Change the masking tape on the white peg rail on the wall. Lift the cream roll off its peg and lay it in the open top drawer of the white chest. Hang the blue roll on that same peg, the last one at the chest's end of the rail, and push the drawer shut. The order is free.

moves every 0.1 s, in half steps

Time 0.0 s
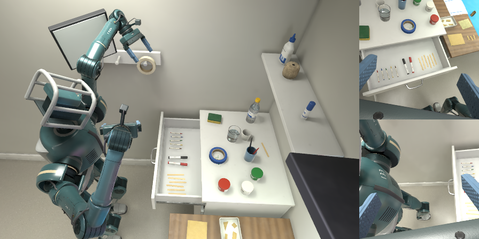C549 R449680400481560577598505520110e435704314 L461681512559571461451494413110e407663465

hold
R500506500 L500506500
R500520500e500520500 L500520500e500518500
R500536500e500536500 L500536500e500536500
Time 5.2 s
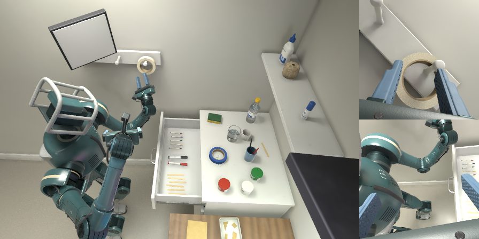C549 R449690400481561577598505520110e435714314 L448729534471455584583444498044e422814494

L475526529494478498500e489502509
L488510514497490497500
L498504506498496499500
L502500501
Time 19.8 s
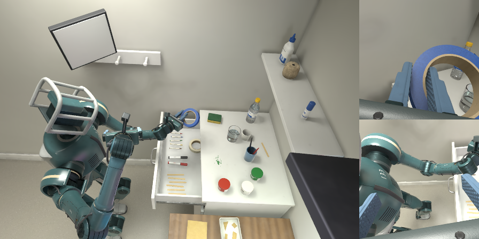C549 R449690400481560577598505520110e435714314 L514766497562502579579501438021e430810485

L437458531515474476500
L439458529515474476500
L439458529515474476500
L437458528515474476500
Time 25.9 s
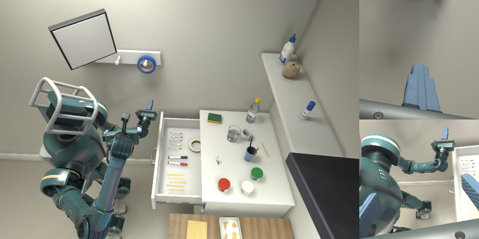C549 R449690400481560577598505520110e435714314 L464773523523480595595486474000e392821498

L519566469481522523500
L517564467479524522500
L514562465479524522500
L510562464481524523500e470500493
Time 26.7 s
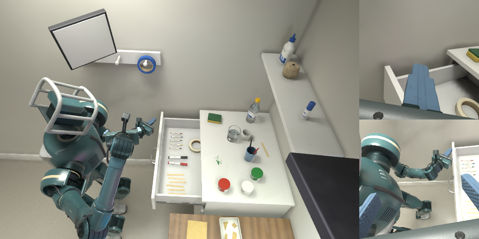C549 R449690400481561577598505520110e435714314 L468800507555521581582505443000e378822492

L494554455481524523500
L489554454481524523500
L485550453479524522500
L483548452478524523500
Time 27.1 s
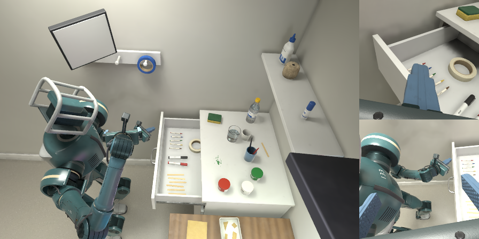C549 R449690400481560577598505520110e435714314 L466811497563542565569508428000e371821491

L483548452479522524500
L480550452481522523500
L482552453481524523500
L487562457481524523500
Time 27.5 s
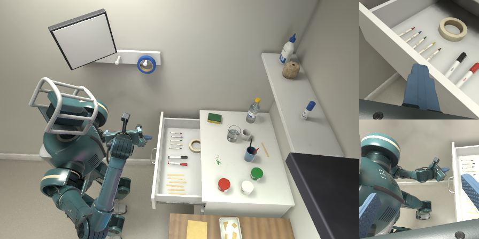C549 R449690400481560577598505520110e435714314 L461822486563562546554507416000e366820491

L491574464481522523500
L499584473482522521500
L506584481483520520500e495494522
L505566491487514515500e498498514
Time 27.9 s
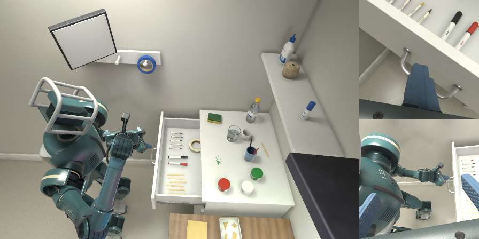C549 R449690400481561577598505520110e435714314 L461839479558577527539502408000e364819495

L504542495492508509500
L503520500
hold
L500500500
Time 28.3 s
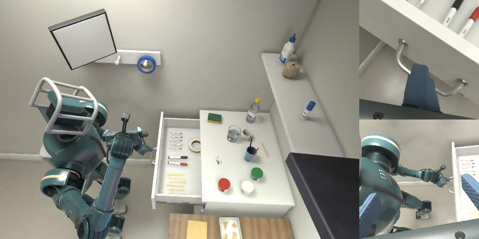C549 R449690400481560577598505520110e435714314 L462845479556580522536500407000e364819496

hold
L503500500
L513500500
L524498499
L538498498
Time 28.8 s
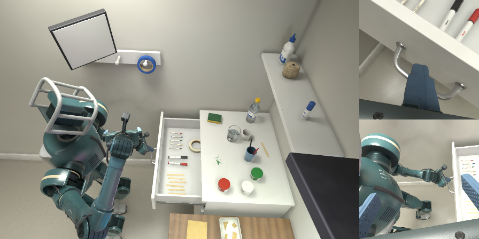C549 R449690400481561577598505520110e435714314 L464845479556580522536500407000e367820496

L551500499500502500500
L565500500500504497500
L584500500501504496500e567512489
L602500500501504493500e578510485
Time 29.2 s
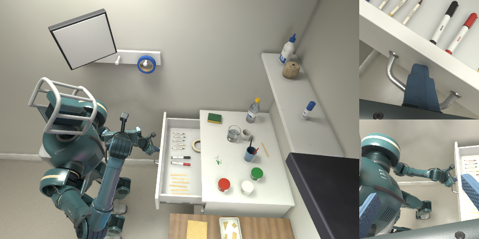C549 R449690400481561577598505520110e435714314 L476845478557580521534500406000e379822495

L605498500501506493500e582504491
L602498500502506491500e582500493
L605498500502506491500e580496492
L605498500502506491500e579490491
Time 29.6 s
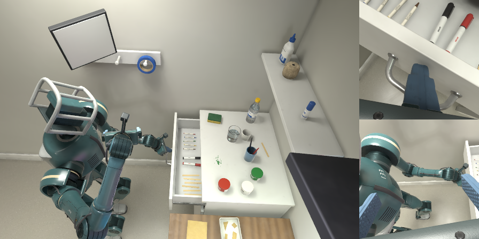C549 R449690400481561577598505520110e435714314 L494845478560578519531500405000e396822493

L605498500502506491500e579486491
L604498502502506491500e577482489
L604496502502506491500e576478488
L604496502502506494500e576474488
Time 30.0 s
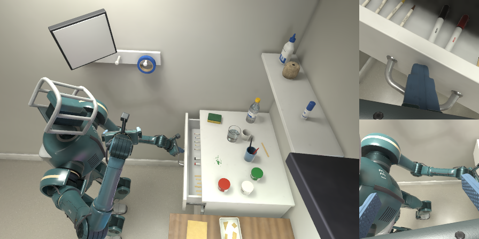C549 R449690400481561577598505520110e435714314 L517845477564575517526500403000e412819490

L599496500504506493500e574472487
L585496502502504491500e560472488
L568496503502504491500e546476489
L553496503502502491500
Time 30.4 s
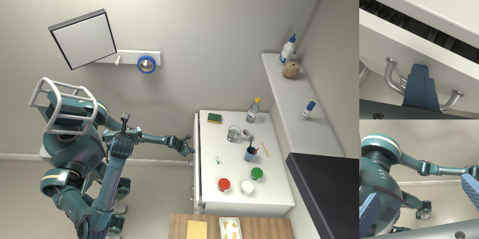C549 R449690400481561577598505520110e435714314 L534845477567573516522500403000e425813487

L544496504502500491500
L541496504501500490500
L540496502501500490500
L537494503502500491500
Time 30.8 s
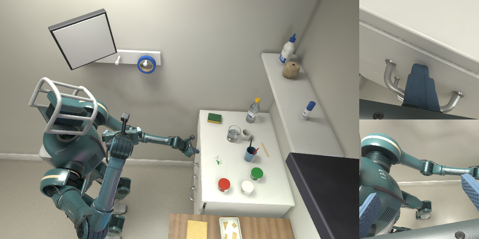C549 R449690400481561577598505520110e435714314 L541845477570570516522500402000e430810486

L533494502502500491500
L521494503
hold
hold
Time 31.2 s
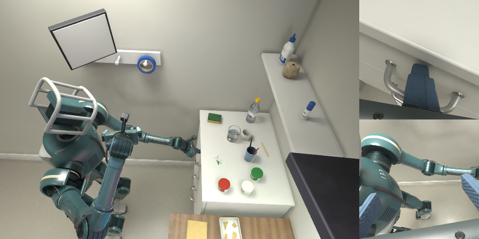C549 R449690400481561577598505520110e435714314 L544845477571568516522500402000e432809485

L503490503501498496540
L489486504501498496540
L462478502500500497540
L438474502501500498540
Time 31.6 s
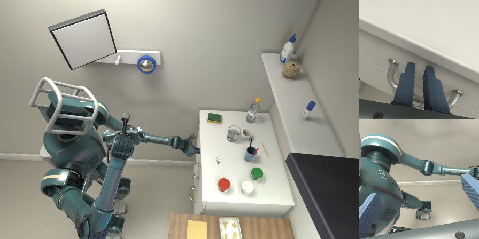C549 R449690400481560577598505520110e435714314 L540843477572567516522500403018e428811487

L433468501501500498540e445530516
L436464501500500500540
L439460501500500500540
L439458501500500500540
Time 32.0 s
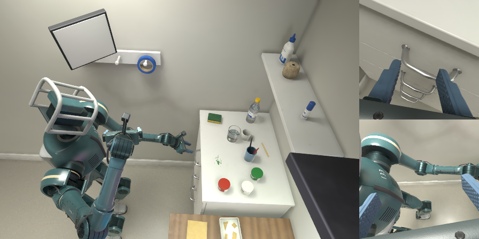C549 R449690400481560577598505520110e435714314 L526835477573567517522500402054e418816491

L441458502500500500540
L443460502500500500540
L456468502500498500539e476508503
L472480499
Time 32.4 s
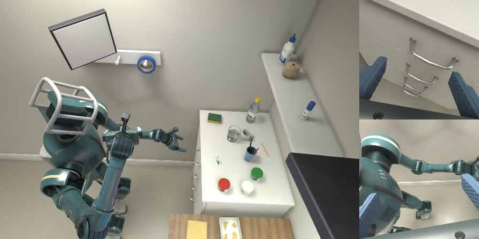C549 R449690400481560577598505520110e435714314 L515826478573567517522500403090e411818494

L487490500
hold
hold
L500500500
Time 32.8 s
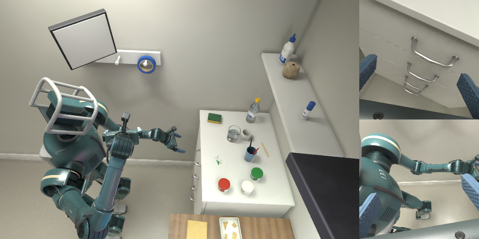C549 R449690400481560577598505520110e435714315 L513825478573567517523500403110e410819494

hold
hold
hold
hold
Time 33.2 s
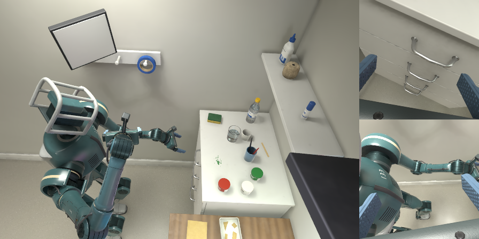C549 R449690400481561577598505520110e435714315 L513825478573567517523500403110e410819494

hold
hold
hold
hold
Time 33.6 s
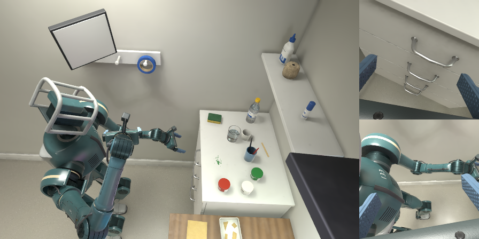C549 R449690400481561577598505520110e435714315 L513825478573567517523500403110e410819494

done
